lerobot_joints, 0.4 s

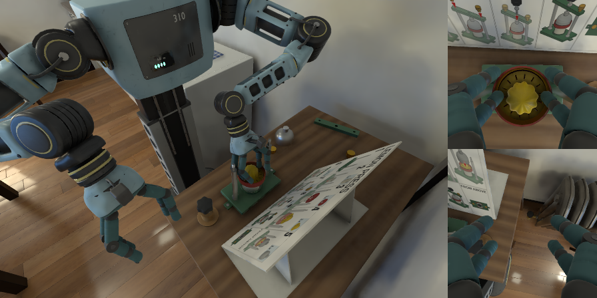R joints 12 76 -10 136 -116 77 -53, 444 -278 260, 49 10 -86, 20 -98 0, 69, tips 19 -43 131, 19 42 131, -19 43 131, -19 -42 131. L joints 75 26 -107 120 -142 83 13, 404 34 110, 47 0 -88, -2 -100 0, 53, tips 18 35 131, 19 -34 131, -19 -33 131, -19 33 131. Torso joints 771. Base. Camera 655 -251 620, -56 40 -73, 64 76 -7
{"right_j1.pos": 11.8, "right_j2.pos": 76.3, "right_j3.pos": -9.9, "right_j4.pos": 136.2, "right_j5.pos": -116.0, "right_j6.pos": 76.7, "right_j7.pos": -53.1, "right_grip.pos": 62, "right_thumb_x.pos": 18.6, "right_thumb_y.pos": -43.2, "right_thumb_z.pos": 130.9, "right_index_x.pos": 18.6, "right_index_y.pos": 42.4, "right_index_z.pos": 131.0, "right_middle_x.pos": -18.6, "right_middle_y.pos": 42.8, "right_middle_z.pos": 131.1, "right_ring_x.pos": -18.6, "right_ring_y.pos": -42.4, "right_ring_z.pos": 131.0, "left_j1.pos": 74.6, "left_j2.pos": 25.7, "left_j3.pos": -106.6, "left_j4.pos": 119.7, "left_j5.pos": -142.2, "left_j6.pos": 82.8, "left_j7.pos": 12.6, "left_grip.pos": 47, "left_thumb_x.pos": 18.4, "left_thumb_y.pos": 34.6, "left_thumb_z.pos": 131.1, "left_index_x.pos": 18.6, "left_index_y.pos": -34.4, "left_index_z.pos": 131.1, "left_middle_x.pos": -18.6, "left_middle_y.pos": -33.5, "left_middle_z.pos": 131.3, "left_ring_x.pos": -18.6, "left_ring_y.pos": 33.3, "left_ring_z.pos": 131.1, "t1.pos": 771.0, "forward.pos": 0.0, "left.pos": 0.0, "turn_left.pos": 0.0}

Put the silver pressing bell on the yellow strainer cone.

{"right_j1.pos": 11.7, "right_j2.pos": 76.3, "right_j3.pos": -9.9, "right_j4.pos": 136.2, "right_j5.pos": -116.0, "right_j6.pos": 76.7, "right_j7.pos": -53.1, "right_grip.pos": 62, "right_thumb_x.pos": 18.6, "right_thumb_y.pos": -42.7, "right_thumb_z.pos": 131.4, "right_index_x.pos": 18.6, "right_index_y.pos": 43.3, "right_index_z.pos": 130.6, "right_middle_x.pos": -18.6, "right_middle_y.pos": 42.8, "right_middle_z.pos": 130.6, "right_ring_x.pos": -18.6, "right_ring_y.pos": -43.3, "right_ring_z.pos": 130.6, "left_j1.pos": 77.2, "left_j2.pos": 26.7, "left_j3.pos": -103.8, "left_j4.pos": 122.8, "left_j5.pos": -138.4, "left_j6.pos": 85.5, "left_j7.pos": 11.9, "left_grip.pos": 47, "left_thumb_x.pos": 18.4, "left_thumb_y.pos": 34.2, "left_thumb_z.pos": 131.1, "left_index_x.pos": 18.6, "left_index_y.pos": -34.8, "left_index_z.pos": 131.2, "left_middle_x.pos": -18.6, "left_middle_y.pos": -33.8, "left_middle_z.pos": 131.2, "left_ring_x.pos": -18.6, "left_ring_y.pos": 34.6, "left_ring_z.pos": 131.3, "t1.pos": 771.0, "forward.pos": 0.0, "left.pos": 0.0, "turn_left.pos": 0.0}
